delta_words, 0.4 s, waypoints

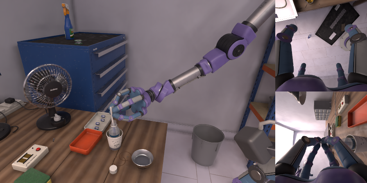R -84 351 582, -74 1 -67, 47 72 -51, 10, tips 0 -14 179, 12 0 178, 0 16 178, -18 1 179. L 199 240 69, 0 100 0, -38 0 93, 195, tips 0 110 179, 110 0 179, 0 -110 179, -110 0 179. Camera 1132, 1 41 91, 100 -2 0

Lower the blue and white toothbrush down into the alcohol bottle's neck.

R right 0 open 1t500498500i502500500m500502500r498500500 L right 0
